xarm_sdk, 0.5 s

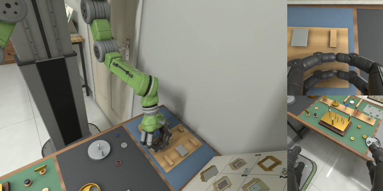R 256 -445 139, 61 28 -74, 46 -89 5, 126, tips 18 -74 147, 18 74 147, -18 74 147, -18 -74 147. L 604 153 20, 50 -5 -87, -9 -100 0, 0, tips 18 7 130, 18 -6 130, -18 -9 131, -18 10 131. Base. Camera 769 -153 527, -54 58 -61, 66 74 12
right.set_servo_cartesian([255.5, -445.1, 138.7, 176.2, -42.3, 30.2])
right.set_gripper_position(850)
right.move_thumb(18.4, -73.8, 146.7)
right.move_index(18.4, 73.6, 146.7)
right.move_middle(-18.4, 73.6, 146.7)
right.move_ring(-18.4, -73.7, 146.7)
left.set_servo_cartesian([604.2, 153.1, 20.5, -180.0, -30.0, -5.4])
left.set_gripper_position(0)
left.move_thumb(18.4, 7.3, 130.0)
left.move_index(18.4, -6.0, 129.9)
left.move_middle(-18.4, -9.4, 131.5)
left.move_ring(-18.4, 10.4, 131.4)
base.move(0.0, 0.0, 0.0)

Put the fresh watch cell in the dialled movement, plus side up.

right.set_servo_cartesian([255.3, -445.0, 138.8, 176.2, -42.3, 30.2])
left.set_servo_cartesian([603.3, 154.2, 25.6, -180.0, -30.0, -5.4])
left.move_thumb(18.4, 6.0, 129.0)
left.move_index(18.4, -5.0, 128.9)
left.move_middle(-18.4, -5.4, 128.5)
left.move_ring(-18.4, 6.4, 128.4)
